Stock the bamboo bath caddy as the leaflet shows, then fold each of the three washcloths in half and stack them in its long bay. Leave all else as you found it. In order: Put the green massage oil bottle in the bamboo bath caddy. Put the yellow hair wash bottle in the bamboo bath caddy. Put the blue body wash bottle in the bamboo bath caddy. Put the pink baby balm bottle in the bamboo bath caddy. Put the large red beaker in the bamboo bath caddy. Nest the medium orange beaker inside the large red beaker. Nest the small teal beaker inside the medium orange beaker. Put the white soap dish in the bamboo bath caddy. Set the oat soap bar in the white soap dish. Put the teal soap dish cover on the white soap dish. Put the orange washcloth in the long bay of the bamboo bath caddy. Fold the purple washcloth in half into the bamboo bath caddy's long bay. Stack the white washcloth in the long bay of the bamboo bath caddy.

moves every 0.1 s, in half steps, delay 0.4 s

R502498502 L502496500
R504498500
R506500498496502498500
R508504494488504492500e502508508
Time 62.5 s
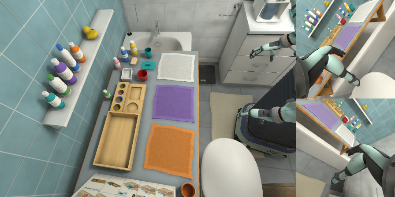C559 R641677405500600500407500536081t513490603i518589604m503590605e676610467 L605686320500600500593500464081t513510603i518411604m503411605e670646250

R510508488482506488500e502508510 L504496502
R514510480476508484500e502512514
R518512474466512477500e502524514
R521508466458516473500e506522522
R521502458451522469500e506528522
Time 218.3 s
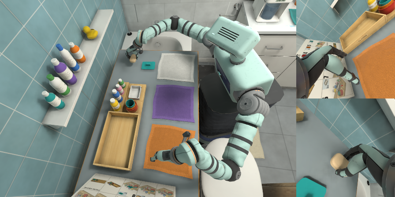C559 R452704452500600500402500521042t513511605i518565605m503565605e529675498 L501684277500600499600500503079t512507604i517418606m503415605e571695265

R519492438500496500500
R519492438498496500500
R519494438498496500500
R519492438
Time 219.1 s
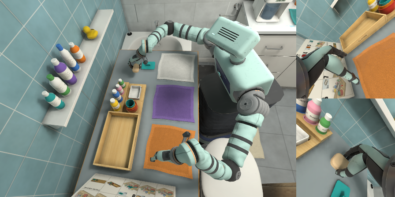C559 R459702425500600500401500516041t513511604i518565605m503565605e519675485 L500684277500600500600500503079t512507604i517418606m503415605e571695265

R495498438
R495498438
R495498438
R493498438
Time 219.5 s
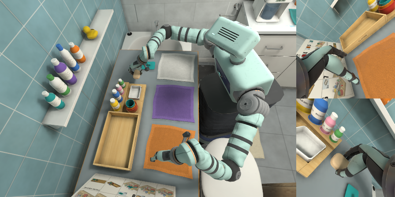C559 R460702411500600500401500514041t513511604i518565605m503565605e514674475 L500684277500600500600500503079t512507604i517418606m503415605e571695265

R493498440
R495502444
R497506452
R498512472
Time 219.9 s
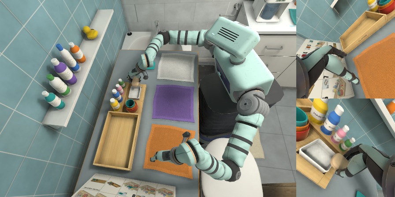C559 R459702397501600500401501514041t513511604i518565605m503565605e509674462 L500684277500600500600500503079t512507604i517418606m503415605e571695265

R500514490
R502508500
hold
hold
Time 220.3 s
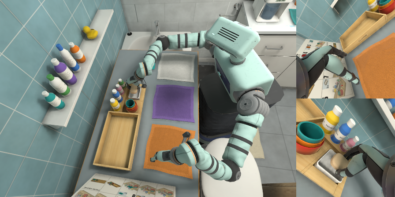C559 R457703384501600500401501514041t513511604i518565605m503565605e507675450 L500684277500600500600500503079t512507604i517418606m503415605e571695265

hold
hold
hold
hold
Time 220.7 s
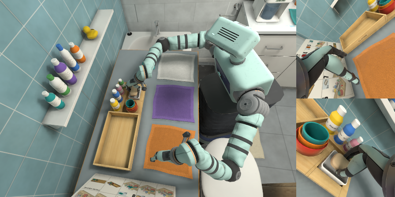C559 R456706383500600500401500514041t513511604i518565605m503565605e507676448 L501684277500600500600500503079t512507604i517418606m503415605e571695265

hold
R502496504
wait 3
R504498502
hold
R502500502
R502504504
R502506504
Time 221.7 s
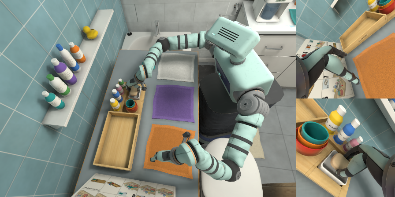C559 R456706383500600500401500514041t513511604i518565605m503565605e507676449 L501684277500600500600500503079t512507604i517418606m503415605e571695265

R500506504
R502504502
R502502502
hold
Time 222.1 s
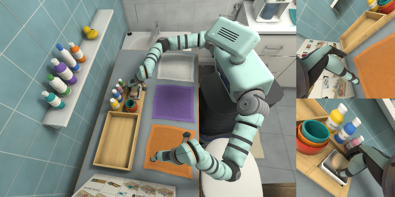C559 R456707383500600500401500514041t513511604i518565605m503565605e507677449 L501684277500600500600500503079t512507604i517418606m503415605e571695265

hold
hold
Rt500506500i500497500m500497500
Rt501500500i500499500m500499500
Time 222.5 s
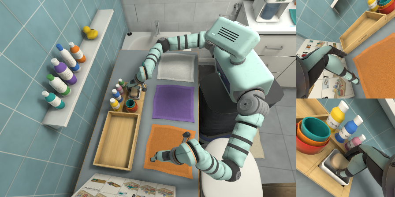C559 R456709383500600500401500514041t513511604i518565605m503565605e507678449 L501684277500600500600500503079t512507604i517418606m503415605e571695265

Rt500499500i500501500m500501500
Rt500499500i500502500m500502500
Rt500498500i500503500m500503500
Rt500497500i500503500m500503500
Rt500495500i500507500m500507500
Ri500508500
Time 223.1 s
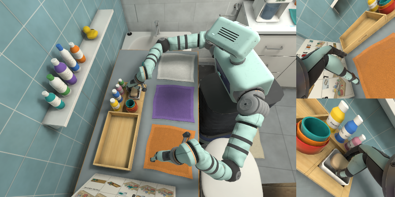C559 R456709383500600500401500514044t513509605i518566605m503566606e507678449 L501684277500600500600500503079t512507604i517418606m503415605e571695265

Rt500498500i500508500
R502498502i500502500m500504500
Rm500503500
Ri500498500
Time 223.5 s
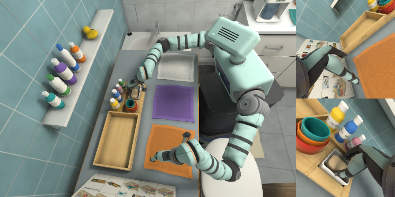C559 R456708383500600500401500514050t513507605i518569605m503569606e507678449 L501684277500600500600500503079t512507604i517418606m503415605e571695265

Rm500501500
Rm500499500
hold
hold
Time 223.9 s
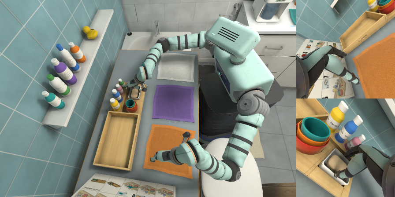C559 R456708383500600500401500514057t513505605i518575605m503574605e507678449 L501684277500600500600500503079t512507604i517418606m503415605e571695265

R504486504t500505500i500495500m500495500
R506472504
R508456508t500501500i500499500m500499500
R510448516500498502500t500505500i500498500m500498500
R515460532500486502500t499502500i500499500
R519476546500472500500t500503500i500497500
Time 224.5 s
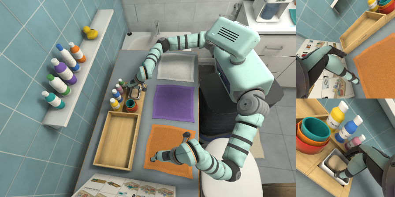C559 R456708383500600500401500514055t513505605i518573605m503573605e507677449 L500684277500600500600500503079t512507604i517418606m503415605e571695265

R521488556500468498500t499500500i500499500
R521492558500468498500e517522566
R521492556500468500500
R521492556500468500500
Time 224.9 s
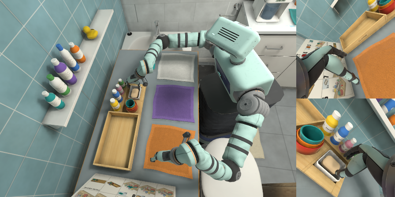C559 R458699387499600500400499509047t513510605i518569605m503570605e508673454 L501684276500600500600500503079t512507604i517418606m503415605e571695265

R521492556502468500500
R521494556502468500500
R521494556500468498500
R519494554500468498500
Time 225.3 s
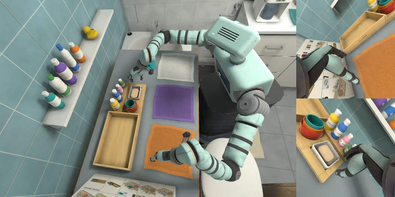C559 R463697399499600499401499484046t512510605i518568605m503569605e512676470 L500684277500600500600500503079t512507604i517418606m503415605e571695265

R517496550500466500500
R517498546500466500500
R515500540500468500500
R513504536500468498500
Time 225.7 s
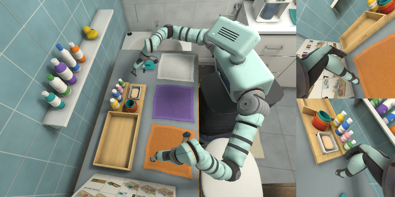C559 R467696411499600500408499461046t512510605i518568605m503569605e518678484 L501684277500600500600500503079t512507604i517418606m503415605e571695265

R511506534502468498500
R511506534502468500500e518520514
R513506534500468500500
R513506534500468500500
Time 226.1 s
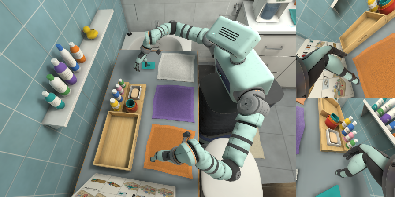C559 R471696421499600499421499439046t512510605i518568605m503569605e526680494 L501684277500600500600500503079t512507604i517418606m503415605e571695265

R511506534500468500500
R511506532500468500500
R511506532502468500500
R513506534502466500500
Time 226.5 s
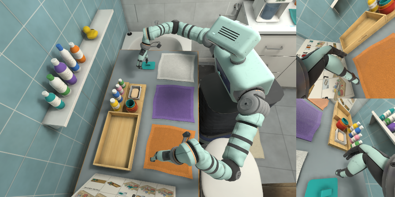C559 R473698428499600500439499421046t512510605i518568605m503569605e531683498 L500684277500600500600500503079t512507604i517418606m503415605e571695266

R513506534500468500500
R511506532500468498500
R512514528502470498500
R510526522502476500500
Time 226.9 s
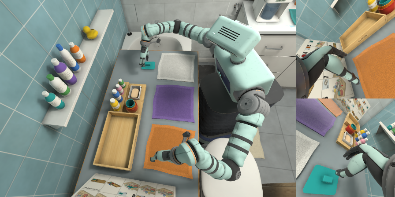C559 R475700435499600500460499408046t512510605i518568605m503569605e534685501 L500684277500600500600500503079t512507604i517418606m503415605e571695266

R506542514500486500500
R504552506
R504544502
R502528500e500526492
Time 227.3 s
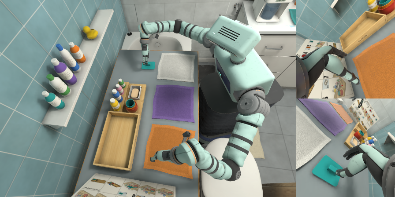C559 R478703442500600500484500401046t512510605i518568605m503569605e536686503 L501684277500600500600500503079t512507604i517418606m503415605e571695266

R502510500e496518492
hold
hold
hold
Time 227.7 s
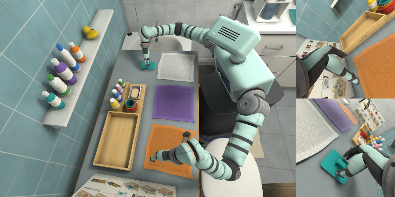C559 R479713444500600499490499401046t512510605i518568605m503569605e538692503 L500684277500600500600500503079t512507604i517418606m503415605e571695266

hold
hold
R502498500
R502498498
R502498498
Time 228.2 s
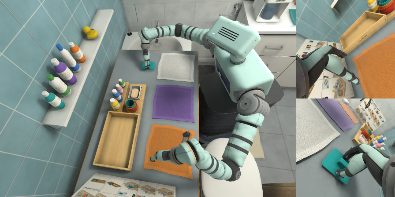C559 R478715444500600500490500401046t512510605i518568605m503569605e538694502 L500684277500600500600500503079t512507604i517418606m503415605e571695265

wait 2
Rt500505500i500495500m500495500
hold
Ri500495500m500495500
Rt500504500i500495500m500495500
Rt500504500i500495500m500495500
Rt500504500i500495500m500495500
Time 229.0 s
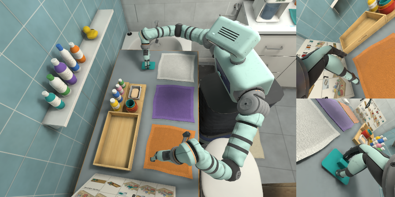C559 R478715444500600500490500401044t512511605i518568605m503568605e538694502 L500684277500600500600500503079t512507604i517418606m503415605e571695265

Rt500504500i500495500m500495500
Rt500505500i500494500m500495500
Rt500505500i500494500m500495500
Rt500505500i500494500m500494500
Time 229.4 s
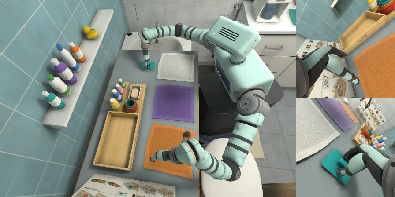C559 R478715444500600500490500401034t512516605i518562605m503562605e538694502 L500684277500600500600500503079t512507604i517418606m503415605e571695265

Rt500505500i500494500m500494500
Rt500505500i500494500m500494500
Rt500505500m500494500
Rt500504499i500497499m500499499
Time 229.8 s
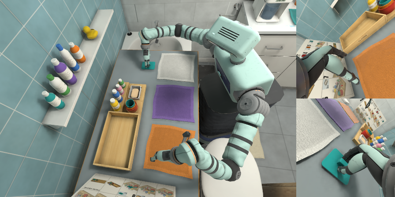C559 R478715444500600500490500401021t513521605i517554606m503556605e538694502 L500684277500600500600500503079t512507604i517418606m503415605e571695265

R502498500t501512496i500493497m500497498
Rt502519493i499489495m500495497
Rt502521493i499487495m500494497
Rt502520493i499486495m501493497
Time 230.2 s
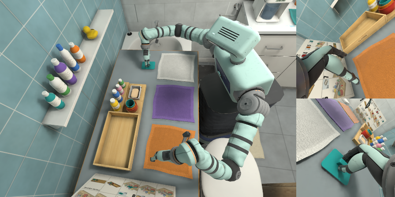C559 R478715444500600500490500401013t513524605i518550606m503550606e538694502 L500684277500600500600500503079t512507604i517418606m503415605e571695265

hold
hold
hold
hold
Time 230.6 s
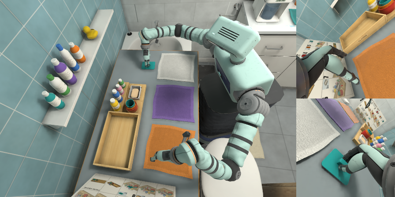C559 R478715444500600500490500401011t513526604i517549606m503550605e538694502 L500684277500600500600500503079t512507604i517418606m503415605e571695265

hold
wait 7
R502488500500504500500
R502476500500506500500
R502460500500510500500
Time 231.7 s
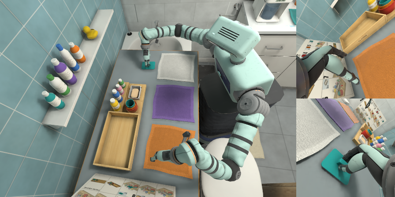C559 R478715444500600500490500401011t513526605i518549606m504550605e538694502 L500684277500600500600500503079t512507604i517418606m503415605e571695265

R500448498500514500500
R498454492500520502500
R496468488500526500500
R494480484500528500500
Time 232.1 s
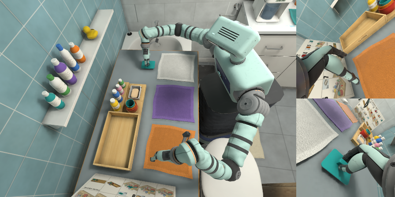C559 R478712444500600500486500401011t513526605i518549606m504550605e538692503 L500684277500600500600500503079t512507604i517418606m503415605e571695265

R492490482500530500500
R492492482500530500500
R494492482498530502500
R494492480498530502500
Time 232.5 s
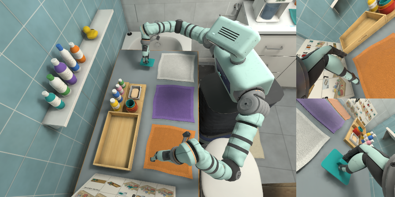C559 R477704442500600500470500405011t513526605i518549606m504550605e538687504 L501684277500600500600500503079t512507604i517418606m503415605e571695265

R494494480500530500500
R492494480500530500500
R492494480500530500500
R492492480500532500500
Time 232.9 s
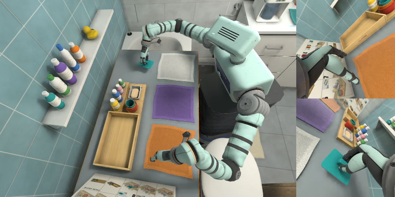C559 R475703438500600500451500413011t513526605i518549606m504550605e537685504 L500684277500600500600500503079t512507604i517418606m503415605e571695265

R494492480500530502500e482502484
R494494482500530502500
R492494482500530500500
R492492480498530500500
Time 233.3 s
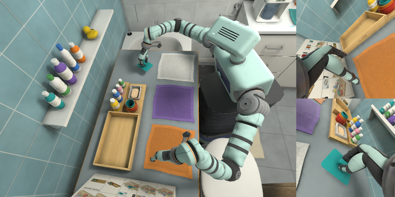C559 R473702433500600500430500429011t513526605i518549606m504550605e535683502 L500684277500600500600500503079t512507604i517418606m503415605e571695265

R494492480498530500500
R494492480500530500500
R492494480500530502500
R492494482500532502500
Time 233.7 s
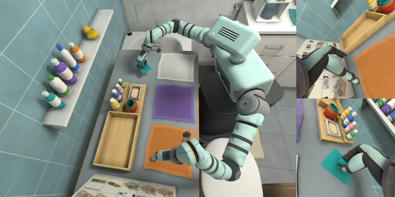C559 R471702429500600500415500447011t513526605i518549606m504550605e531682499 L500684277500600499600500503079t512507604i517418606m503415605e571695265

R494492482500532500500
R494492480500530500500
R492494478500530500500
R490494476500528500500
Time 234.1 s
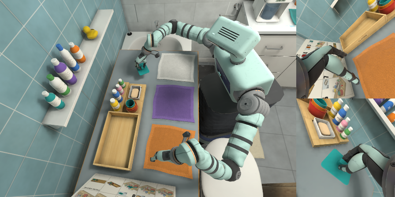C559 R469701424500600500405500468011t513526605i518549606m504550605e527680495 L500684277500600499600500503079t512507604i517418606m503415605e571695265

R491494468500526502500
R491496458500520502500
R489496450500512500500
R487498444498508500500
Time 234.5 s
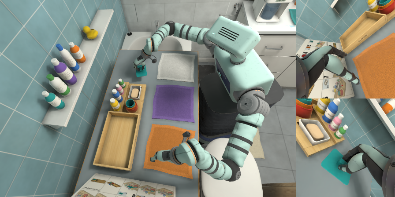C559 R467700420500600500400500491011t513526605i518549606m504550605e521677488 L500684277500600499600500503079t512507604i517418606m503415605e571695265

R487498440498506500500
R487498438500506500500
R487500438500508502500t503520493
R487500440500508502500
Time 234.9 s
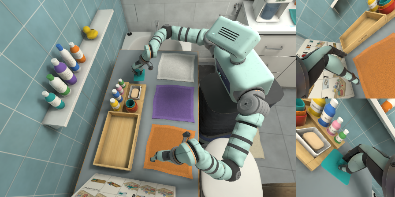C559 R464700410500600500400500504011t513526605i518549606m504550605e515675478 L500684277500600500600500503079t512507604i517418606m503415605e571695265

R487498440500506500500
R489502446498506500500
R491508454498506502500
R494512472
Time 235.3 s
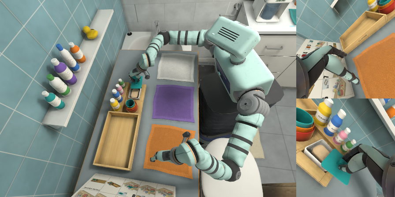C559 R460701396500600500400500510011t513526605i518549606m504550605e510675464 L500684277500600500600500503079t512507604i517418606m503415605e571695265

R498514490
R500508500
hold
hold
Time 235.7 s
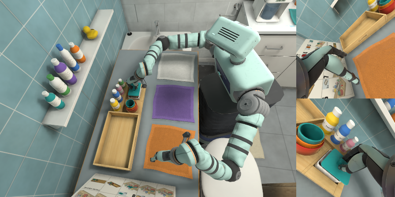C559 R457702384500600500401500514011t513526605i518549606m504549605e507675450 L501684277500600500600500503079t512507604i517418606m503415605e571695265

hold
hold
hold
hold
R504496504
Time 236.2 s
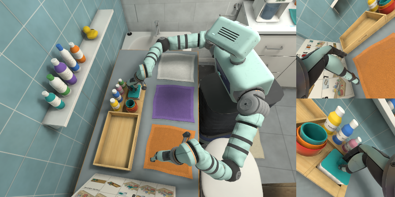C559 R456704383500600500401500514011t513526605i518549606m504549605e507676449 L501684277500600500600500503079t512507604i517418606m503415605e571695265

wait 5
R500498502
R500500502i499486494m499494498
R500500502
R502500502
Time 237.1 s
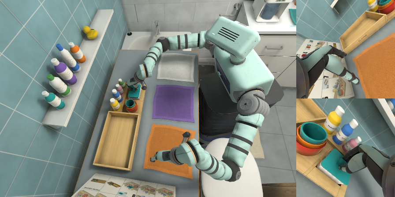C559 R457704383500600500401500514011t513526605i518549606m504549605e507676449 L501684277500600500600500503079t512507604i517418606m503415605e571695265

R502502502
R502502504
R502502504
R504502502
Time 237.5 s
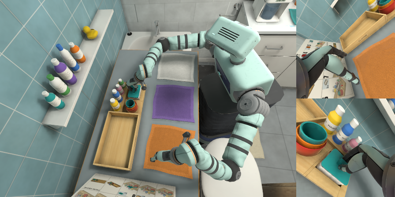C559 R456705383500600500401500514011t513526605i517549606m503549606e507676449 L500684277500600500600500503079t512507604i517418606m503415605e571695265

R504502502
R502502502
R502504502
R502506502
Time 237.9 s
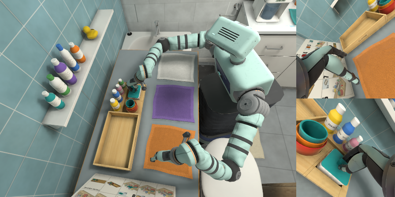C559 R456706384500600500401500514011t513526605i517549606m503549606e507677449 L501684277500600500600500503079t512507604i517418606m503415605e571695265

hold
R502498502
hold
R502498502
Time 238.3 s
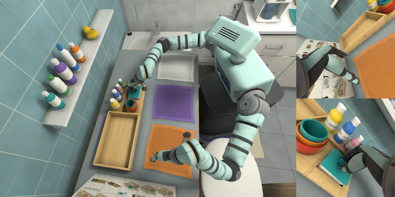C559 R456707383499600500401499514010t513526605i517549606m503549606e507678449 L501684277500600500600500503079t512507604i517418606m503415605e571695265

hold
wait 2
Rt501510497i500493498m501498499
Rt500499500i500499500m500499500
Ri500501500m500501500
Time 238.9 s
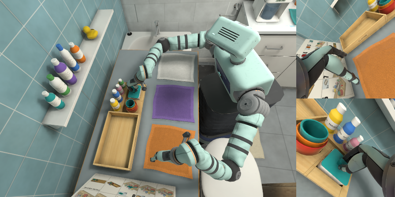C559 R456707383500600500401500514011t513525605i517549606m503549606e507678449 L501684277500600500600500503079t512507604i517418606m503415605e571695265

Rt500499500i500501500m500502500
Rt500499500i500502500m500503500
Rt500498500i500503500m500503500
Rt500492500i500511499m500509500
Rt500488499i500515499m500513499
Rt500488500i500515500m500514500
Rt500493500i500509500
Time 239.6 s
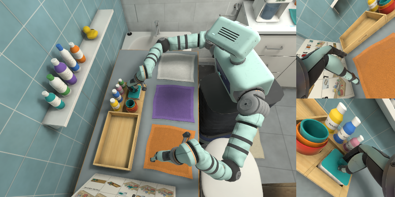C559 R456707383500600500401500514016t513523605i517551606m503552606e507678449 L501684277500600500600500503079t512507604i517418606m503415605e571695265

Rt500497500m501505500
hold
hold
hold
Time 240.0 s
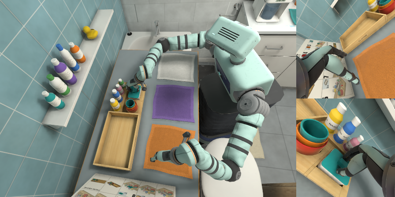C559 R456707383500600500401500514041t513512605i517566606m503565605e507678449 L501684277500600500600500503079t512507604i517418606m503415605e571695265

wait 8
R502486502
R504474502
R508458502
R514446504
R530454507
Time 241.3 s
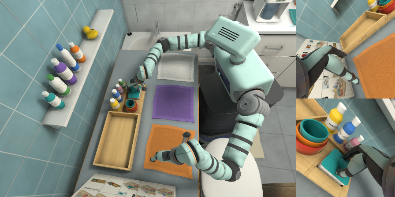C559 R456707383500600500401500514045t513511605i517568605m504568605e507678449 L501684277500600500600500503079t512507604i517418606m503415605e571695265

R548470509
R562484511
R568490513
R572494513500502498500
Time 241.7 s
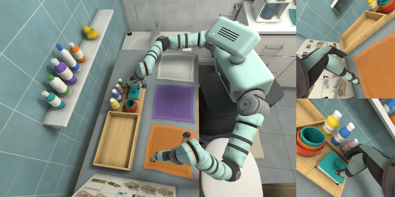C559 R457699383500600500401500514045t513511605i517568605m504568605e507673449 L500684277500600500600500503079t512507604i517418606m503415605e571695265

R572494511
R572494511
R572494513
R574494513e506470510
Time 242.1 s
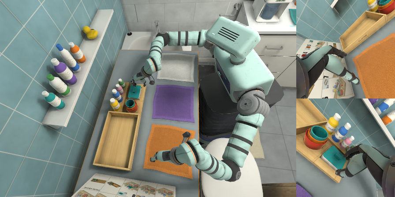C559 R470695385499600500401499514045t513511605i517568605m504568605e508668454 L501684277500600500600500503079t512507604i517418606m503415605e571695265

R572494511e508460506
R570494511e510450504
R566494511
R548494509
